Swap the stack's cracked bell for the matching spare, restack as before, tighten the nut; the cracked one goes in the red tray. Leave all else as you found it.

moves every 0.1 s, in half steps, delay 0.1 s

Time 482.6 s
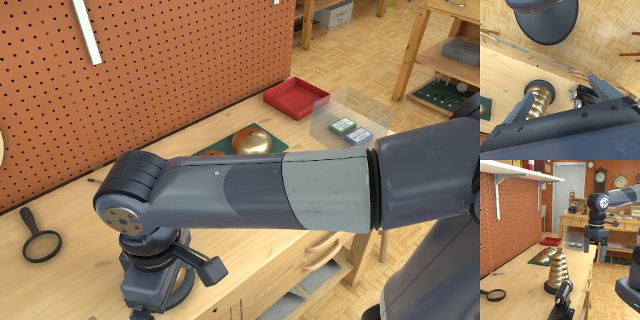C542 R470625314501600499479500402110e550542301

hold
R500498500500504502500
R500494502501510506500
R498488502505516513500
R498482502506522517500
R498480504506524517500
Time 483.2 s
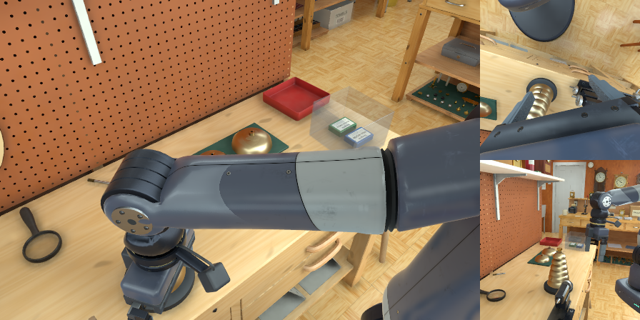C542 R470623314494600502470500405110e553542300

R496480504506526519500
R496480504508528519500
R498478504510528519500
R498480504510528517500
R497480506510528517500
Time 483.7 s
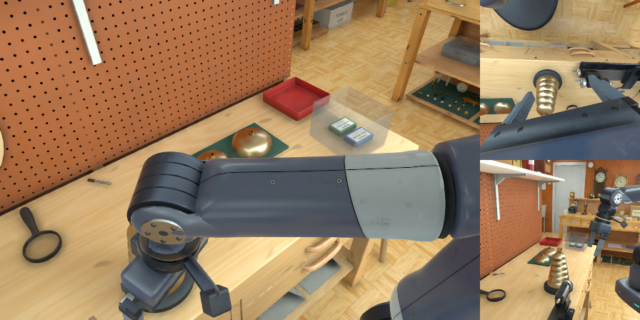C542 R469617315479597514447500415110e563543299

R497478506510526517500
R497480506511524513500
R498484504511520511500
R500488504507514509500
R502494504504508504500
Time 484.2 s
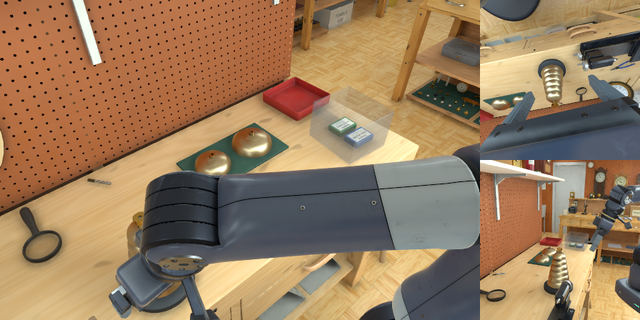C542 R468612316471591529429500430110e568543300

R500498502
hold
R500500500500500500500
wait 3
B500499497
B498495487
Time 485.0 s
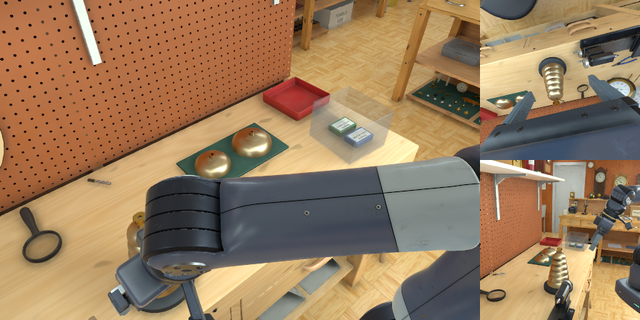C542 R468612316471591531427500431110e569543301

B497490475
B495486463
B493482453
B492478443
B491475435
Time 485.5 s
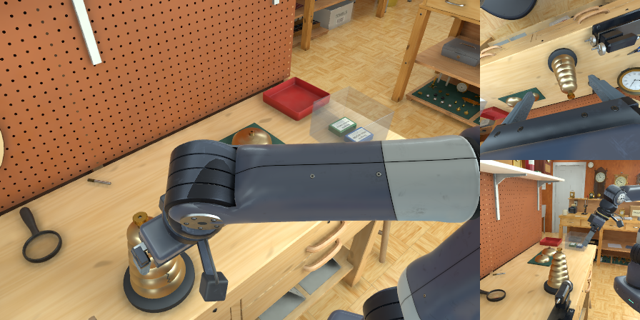C542 R474612332475591534420500440110e573543306

B490474431
B489472425
B489473426
B489473426
B489473428
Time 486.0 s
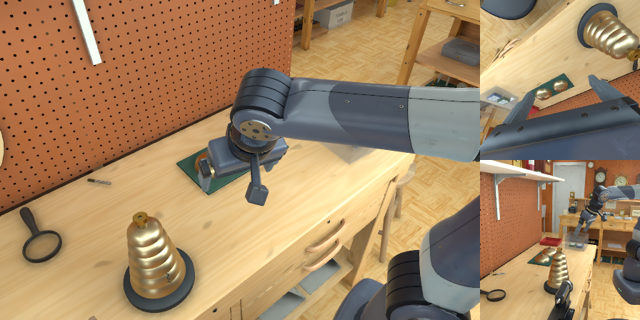C542 R499612372486591540406500466110e587543319

B490475434
B492477440
B494481450
B495485460
B496490472
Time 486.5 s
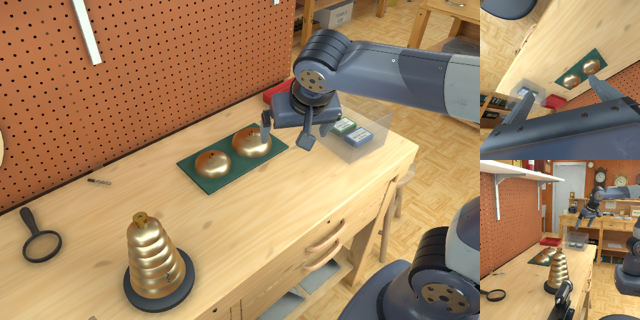C542 R524612395494591542401500487110e597543324

B498494484
hold
hold
hold
hold
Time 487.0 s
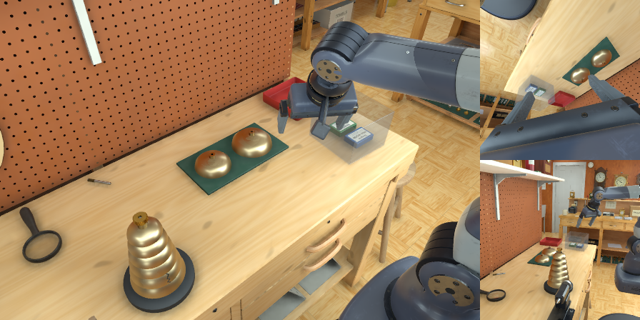C542 R531612400496591542400500492110e600543325

hold
R481500488496504500495
R458502474494508499487
R436504461490510499500
R420502454486514501487
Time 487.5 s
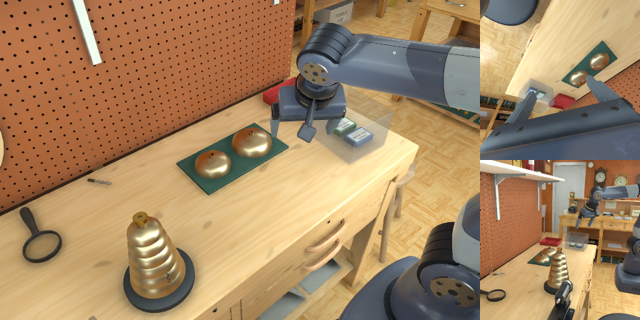C542 R525612396499592539400500496097e597543328

R409502446486516501500
R409504444486516501490
R407504442484516502500
R409502444483516504490
R409502444483514504500
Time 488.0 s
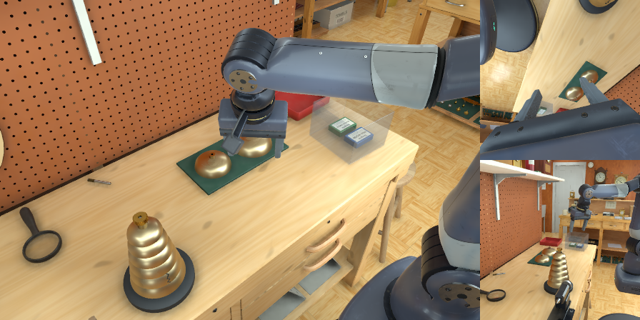C542 R500613381504596526401501512074e579543337

R407504444485514505491
R409502446485516505500
R407502446485516505491
R409502446485516505500
R409502444485516505492
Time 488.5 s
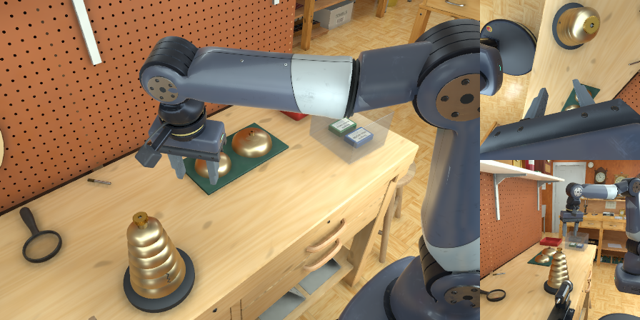C542 R474614365504599513404500526051e557548341

R411502445485516507500
R417502449485514507496
R437500463489510505500
R460498478494506503500
R481498488496504504500
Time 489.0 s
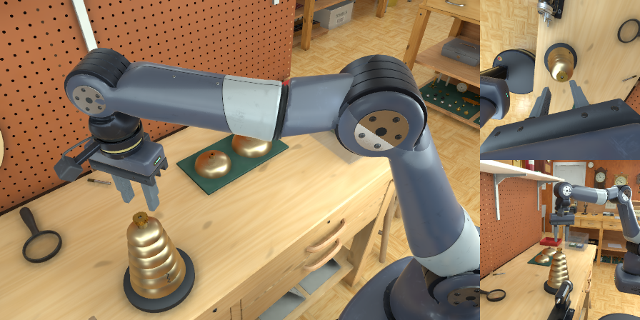C542 R452614352501600501408501538039e537557341

hold
R502498500
hold
hold
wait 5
R506496501
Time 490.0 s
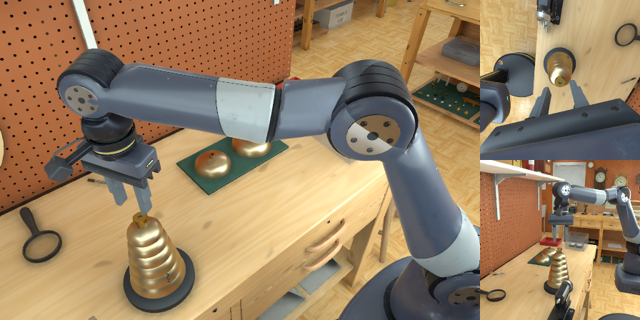C542 R451614351500600500408500539039e535559341

hold
hold
hold
R504514502
R506528505
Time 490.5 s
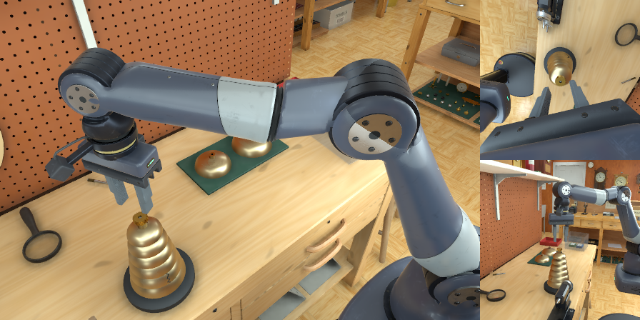C542 R451614351500600500408500539039e536559341

R508534503
R506536503
R504532500
R502524500
R502514500
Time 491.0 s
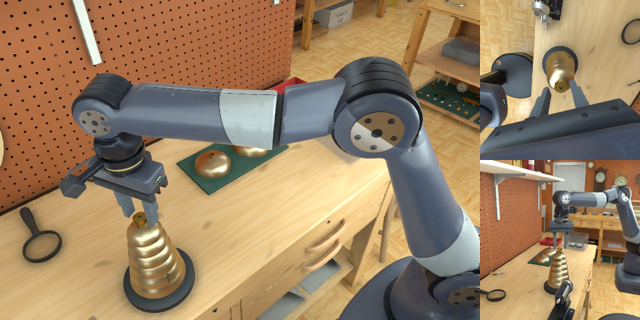C542 R452624352500600500408500540039e536558341

hold
hold
R504498500500500500476
hold
hold
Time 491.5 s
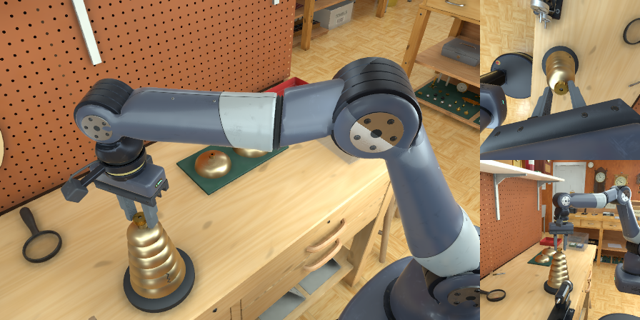C542 R452625352500600500408500540029e536558341

R506498499
hold
hold
R506498499500456500500
R506498499502412500500
R506498497502398498500
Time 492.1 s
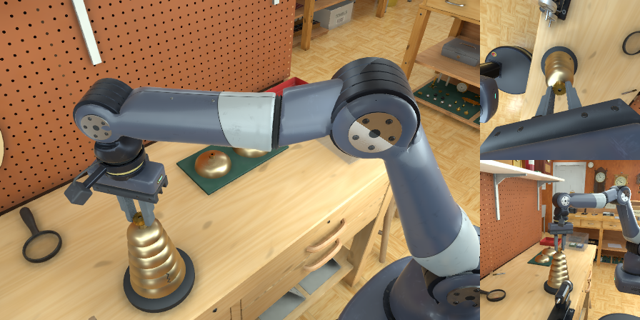C542 R451625352499600500402500518024e536558342

R508498497502396498500
R508498497500394498500
R508498499500394498500
R508498499502396496500
R510498499502394496500
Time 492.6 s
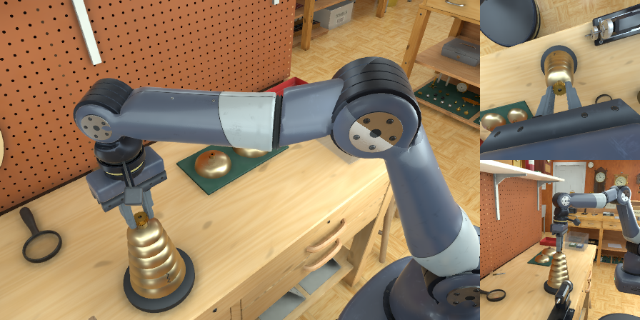C542 R451625352499600500438499422024e536558341

R510498499502394496500
R510498499502396496500
R510498499502394496500
R510498499502396496500
R510498501502396496500
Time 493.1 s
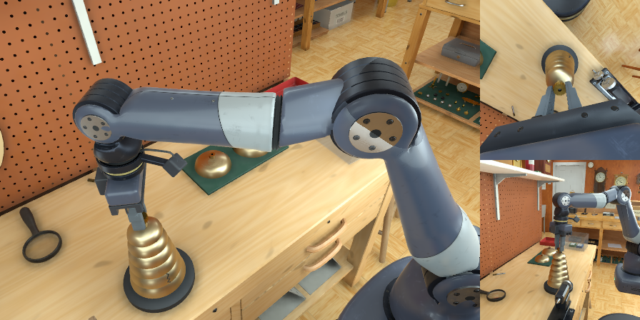C542 R451625352499600500523500403024e536558341

R510498501502396498500
R510498501502394498500
R510498501504396498500
R510498503504396498500
R510498503504396498500
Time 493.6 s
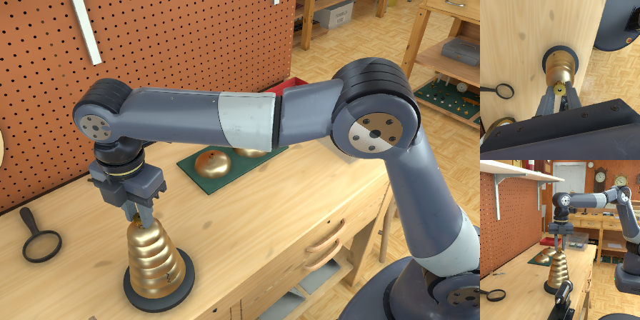C542 R451625352499600499594501466024e536558341

R508498503502394498500
R508498503502394498500
R508498503502394498500
R508498503502396498500
R508498503502396498500
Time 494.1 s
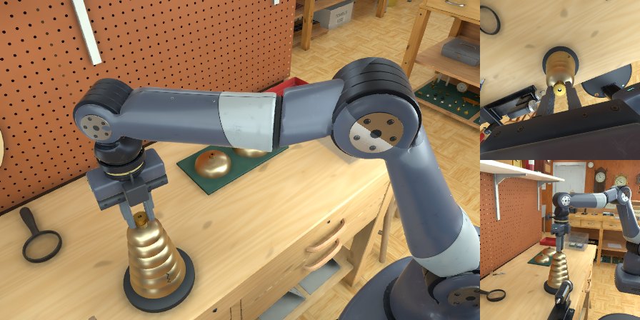C542 R451625352499600499580501560024e536558341

R506498503504402498500
R506498503502440498500
R506498503502478498500
hold
hold
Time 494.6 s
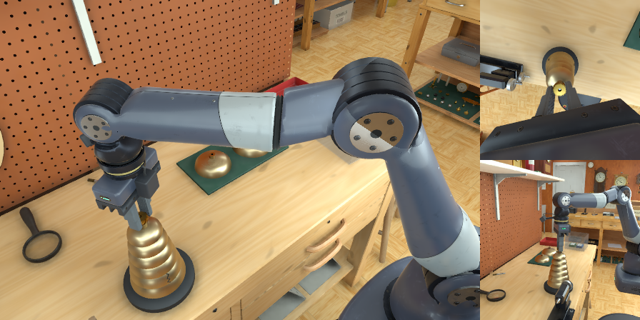C542 R452625352499600500535501594024e536558341

R502498500500500500500
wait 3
R504498502500546500510
R506498503500592500508
R506498503500608500500
R502498500498610500500
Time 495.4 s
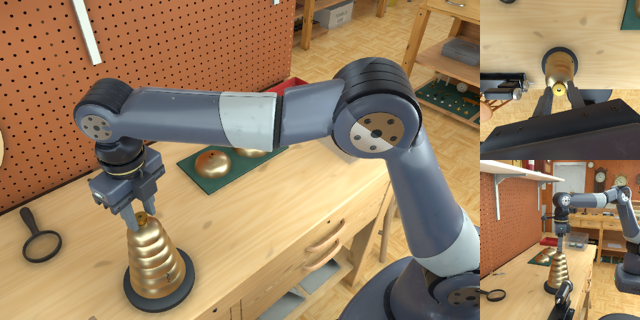C542 R452625352500600500564500577032e536558341

R500498500498608502500
R502498500500610502500
R504498500500608500500
R502498500498608500500
R502500500498610500500
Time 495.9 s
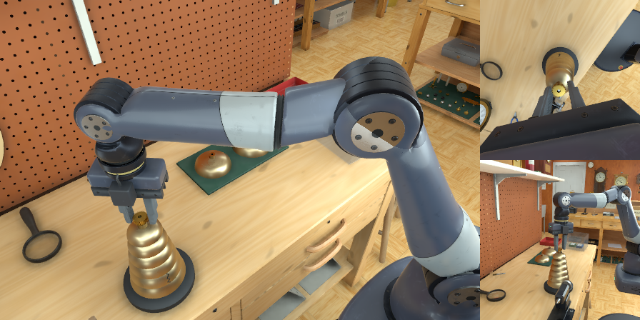C542 R452625352500600500599500483032e536558341

R502498500498610502500
R502498500500608502500
R502498500500608500500
R502500500498608500500
R502498500498610502500
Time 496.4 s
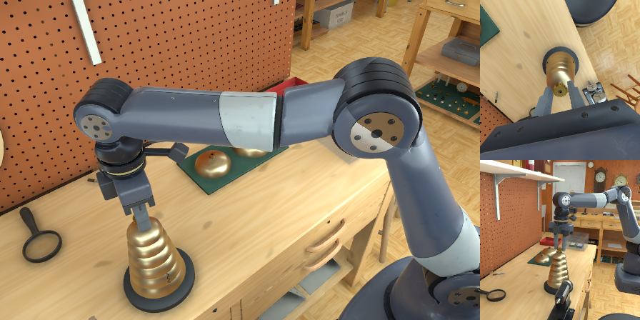C542 R452625352500600500535500406032e536558341

R502498500500608502500
R502498500500610500500
R502498500498606500500
R502498500498608502500
R502498500500610502500
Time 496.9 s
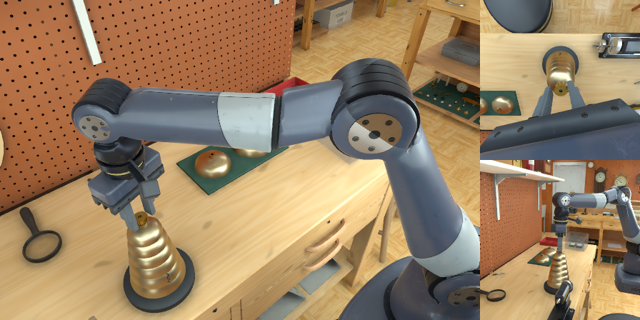C542 R452625352500600500437500423032e536559341

R502498500500610502500
R502498500498610502500
R502498500498608502500
R502498500498608500500
R502498500500608500500
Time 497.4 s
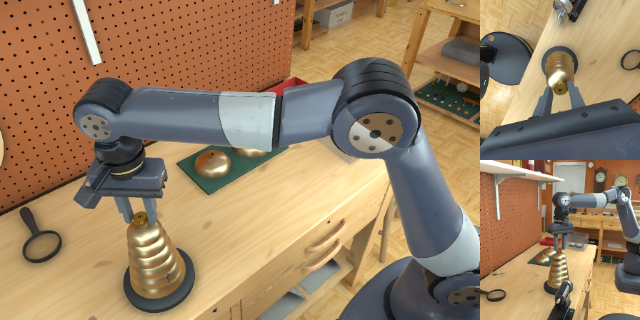C542 R452625352500600500404500526032e536559341

R502500500500608502500
R502500500500608502500
R502498500498608502500
R502498500498594500484
R502498500500516500500
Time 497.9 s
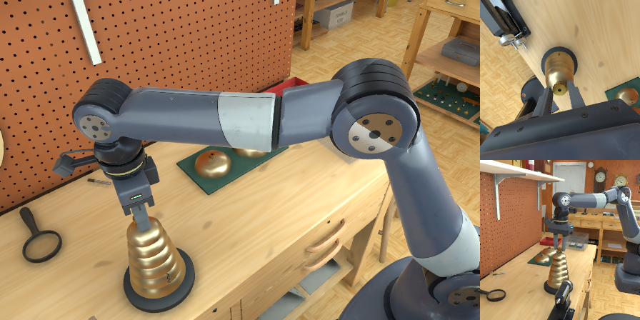C542 R451625352500600500464500593032e536559341

R502498500502434500500
R502498502502396500500
R502498500502390500500
R502498500502390500500
R502498500502390500500
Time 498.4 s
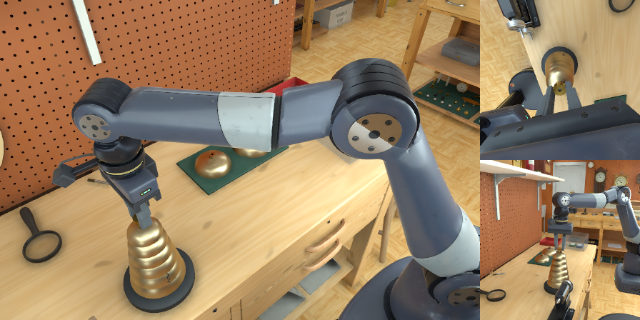C542 R451625352500600500425500566024e536559341

R502498500502392500500
R502498500502390500500
R502498500502392500500
R504498500502388500500
R504498500502390498500
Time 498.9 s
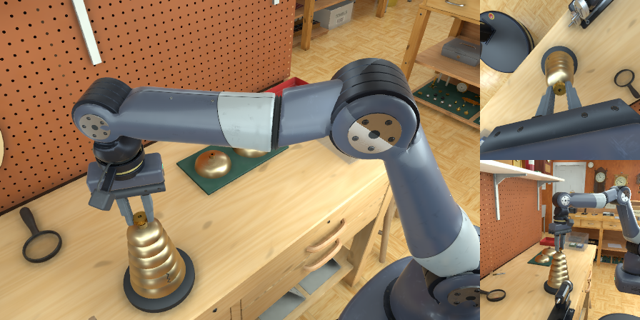C542 R451625352500600500405500469024e536559341

R504498500502390498500
R504498500502392498500
R504498500502392498500
R504498500502392498500
R504498502502392498500
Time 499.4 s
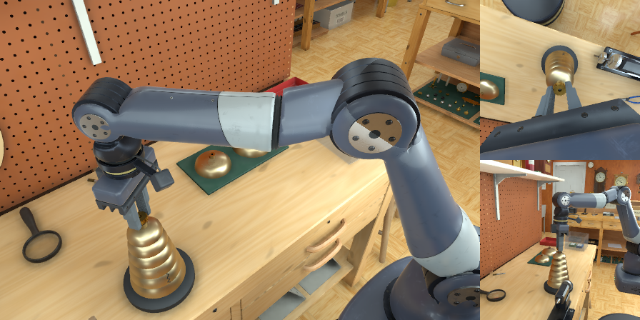C542 R451625352499600499490499400024e536559341

R504498502502392498500
R504498502504392498500
R504498502504392500500
R504498502502392500500
R504498502502392500500
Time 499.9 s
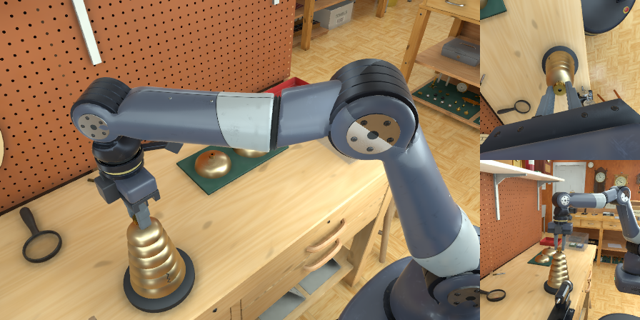C542 R451625352500600499574500433024e535559341

R504498502504390500500
R504498502504390500500
R504498502502390500500
R504498502502390500500
R502498502502392500500
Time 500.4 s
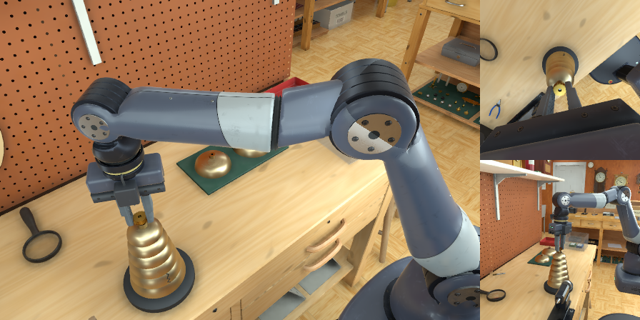C542 R451625352500600500595500531024e536559341

R502498502502392500500
R502498502502400500500
R502498502502438500500
R502498502502480500500
hold
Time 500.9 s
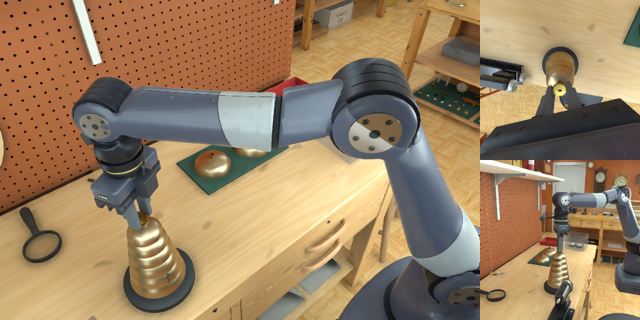C542 R451625352500600499536501593023e536559341

hold
R502498502500546500510
R502498502500592500508
R502498502500610500500
R502500500500610500500
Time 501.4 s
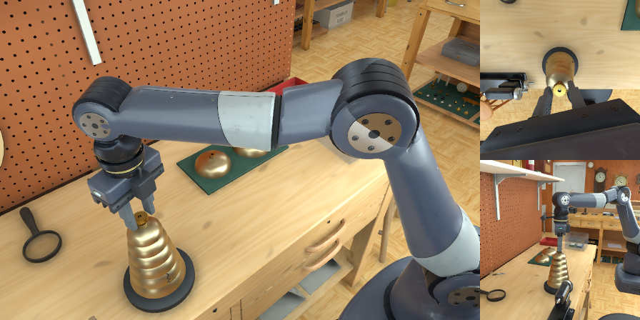C542 R451625352500600499564501577031e536559342

R502500498500608500500
R502498498500608500500
R502498500500608502500
R504498500500610502500
R504498500498610502500
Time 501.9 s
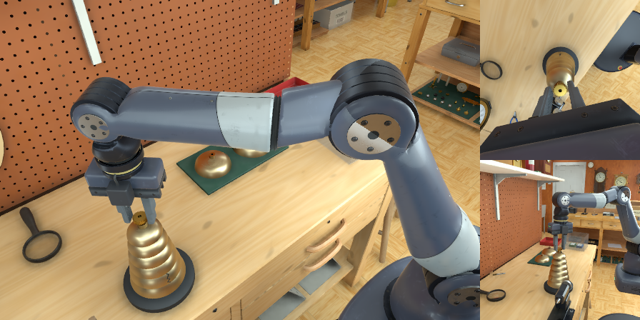C542 R451625352500600500599500483031e535559341

R502498500498608500500
R502498500498610500500
R502498500500610502500
R502498500500610502500
R502498500498610500500
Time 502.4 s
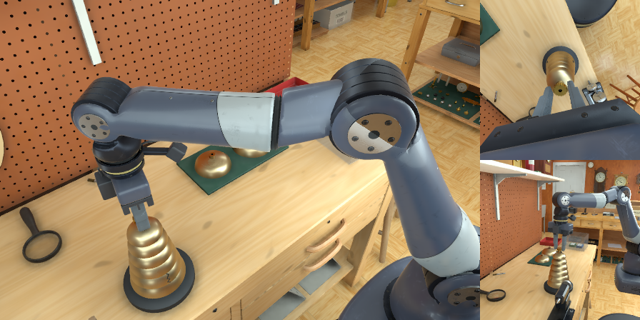C542 R451625352500600500535500406031e536559341

R502500500498608500500
R502500500498610502500
R504498500500610502500
R504498500500610502500
R502498500498610502500
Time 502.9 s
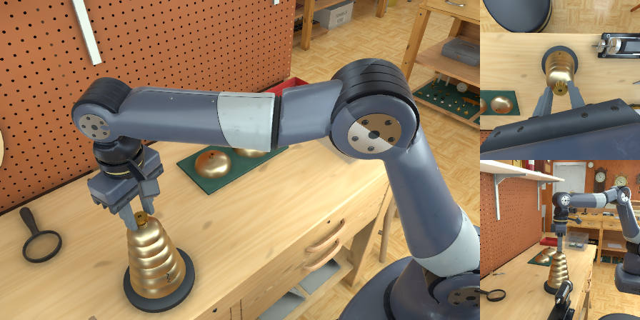C542 R451625352500600500429500430031e536558341

R502498500498608500500
R502498500498608500500
R502498500500608502500
R502498500500608502500
R502498500498610502500
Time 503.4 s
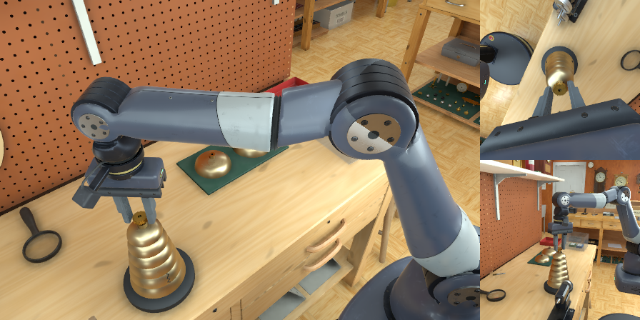C542 R451625352500600500401500516031e536559341

R502500500498610502500
R504498500500606500500
R504498500500608500500
R502498500500596502484
R502498500500518500500
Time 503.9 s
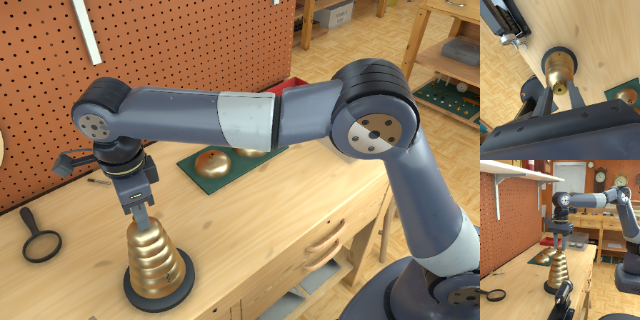C542 R451625352500600500463500593031e536559341

R502498500500434500500
R502498502500398500500
R502498502500390500500
R502498500502390500500
R502498500502392500500
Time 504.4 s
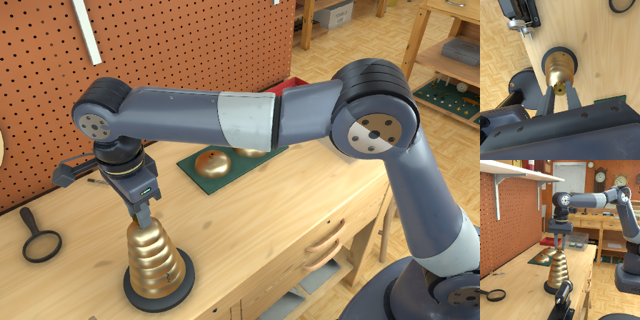C542 R451625352500600500425500566023e536559341

R502498500502392500500
R502498500502392500500
R502498500502388500500
R504498500502390500500
R504498500502392498500
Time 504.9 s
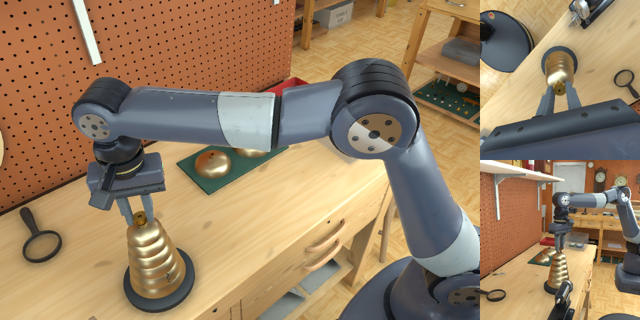C542 R451625352500600500405500468023e536559341

R504498500502392498500
R504498500500390498500
R504498500500390498500
R504498500502390498500
R504498502502390500500
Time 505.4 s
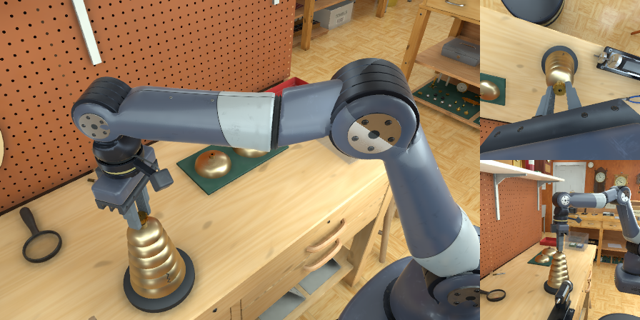C542 R451625352500600499479499402023e536559341

R504498502502390500500
R504498502502392498500
R504498502504390498500
R504498502504390500500
R504498502502392500500
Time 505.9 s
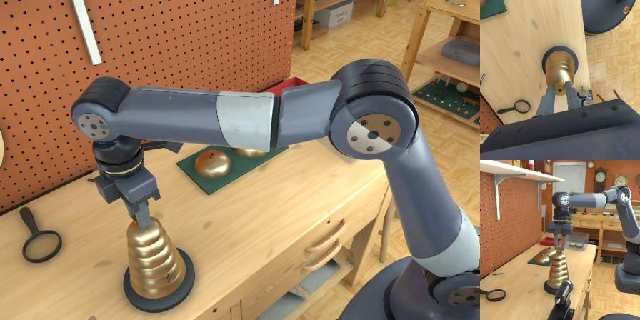C542 R451625352500600499575500434023e535559341

R504498502502392500500
R504498502502392500500
R504498502502390500500
R504498502502392500500
R502498502502390500500
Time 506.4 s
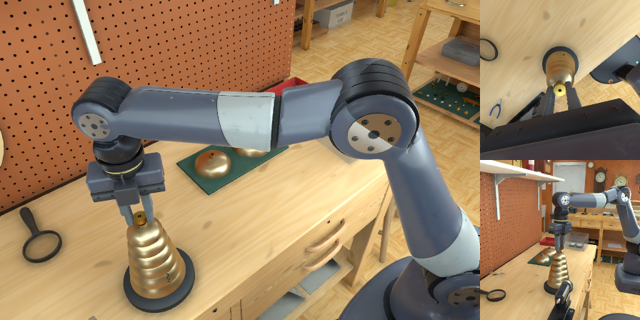C542 R451625352500600499595500531023e536559341

R502498502502390500500
R502498502502398500500
R502498502502438500500
R502498502502480500500
hold
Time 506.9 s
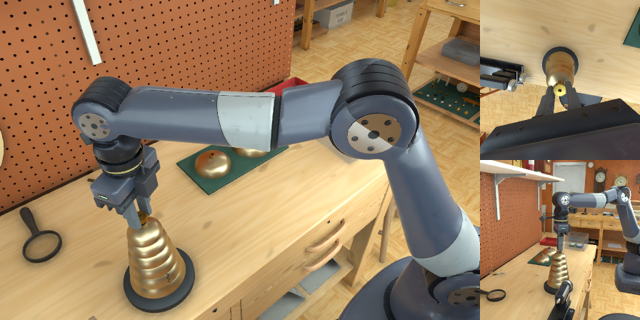C542 R451625352500600499536501593023e535559342

hold
R502498502502548500510
R502498502500594500509
R502498500500610502500
R502498500500608502500
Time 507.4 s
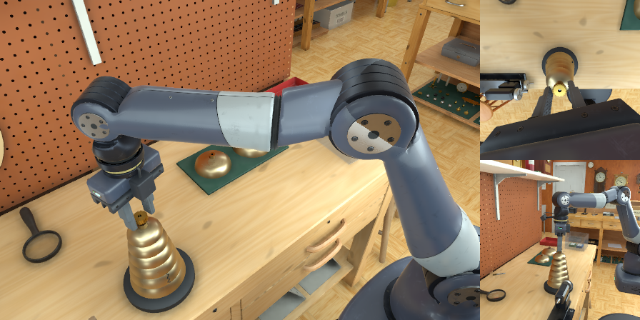C542 R451625352500600500565500576033e535559342

R504498500500606500500
R502498500498608500500
R502500500498608502500
R502500500500612502500
R502498500500610500500
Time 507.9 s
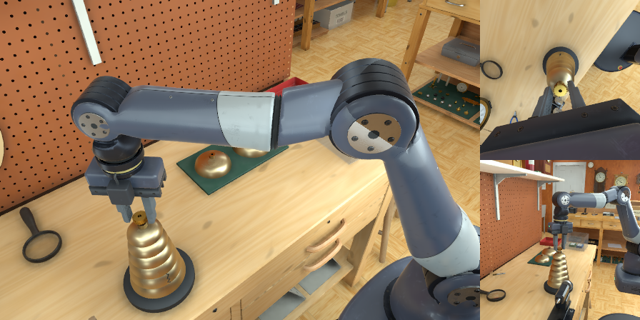C542 R451625352500600500599500484032e536559341

R502498498498608500500
R504498500498610502500
R504498500498610502500
R502498500498608500500
R502498500500608500500
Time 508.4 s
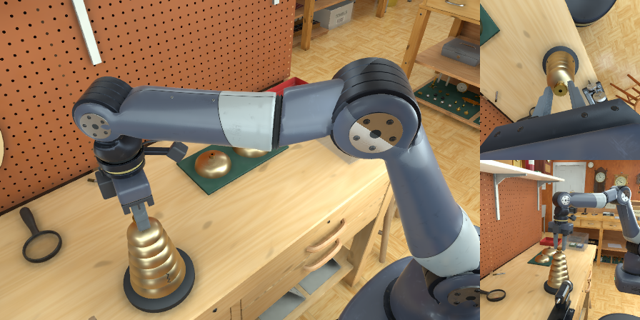C542 R451625352499600500535500406032e536558341

R502498500500610500500
R502498500498610502500
R502500500498610502500
R504498500500610502500
R502498500500610500500
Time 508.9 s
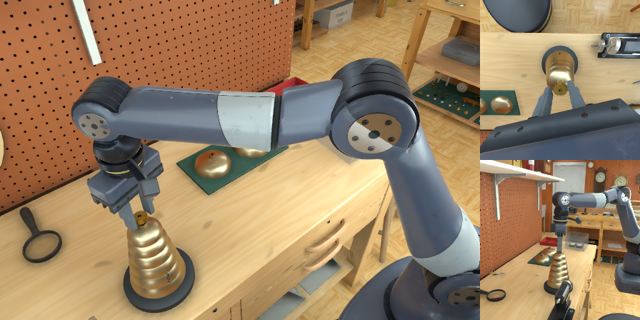C542 R451625352500600500437500423032e536559341

R502498500498610500500
R502498500498610502500
R502498500500610502500
R502498500500608502500
R502500500498606502500
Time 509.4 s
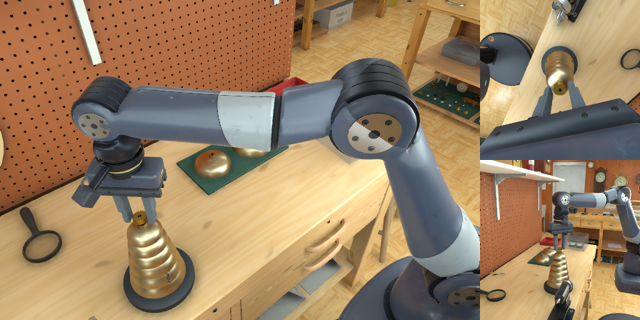C542 R451625352500600500403500526032e535559341

R504498500498610502500
R504498500500608500500
R502498500500608500500
R502498500498592502484
R502498500500518500500
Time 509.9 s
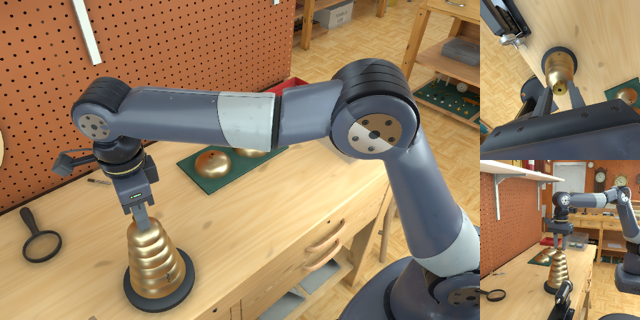C542 R451625352500600500463500593032e535559341

R502498500502434500500
R502498502500398500500
R502498502500390500500
R502498500502388500500
R502498500502390500500
